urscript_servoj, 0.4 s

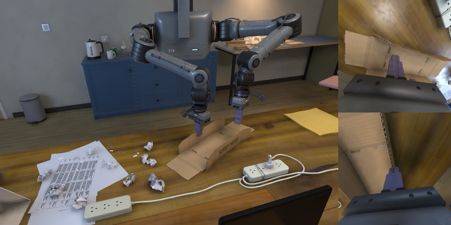R joints 87 -3 -110 72 -70 3 33, 474 50 61, 0 0 -100, -73 -69 0, 2. L joints 103 49 -123 115 -57 -9 25, 459 238 110, 17 -8 -98, 78 -60 18, 0. Torso joints 392. Base. Camera 1355 -56 624, -89 -3 -45, -2 100 -4
servoj([1.5104, -0.0554, -1.9223, 1.2649, -1.2234, 0.0470, 0.5804]) # right
rq_move(250) # right
servoj([1.7903, 0.8526, -2.1436, 2.0076, -0.9954, -0.1544, 0.4354]) # left
rq_move(255) # left
set_torso([0.392])
set_base([0.000, 0.000, 0.0000])

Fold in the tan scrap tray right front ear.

servoj([1.5001, -0.0556, -1.9299, 1.2625, -1.2078, 0.0323, 0.5801]) # right
rq_move(255) # right
servoj([1.7579, 1.0503, -2.1451, 2.0159, -0.9044, -0.3067, 0.0887]) # left
set_torso([0.390])
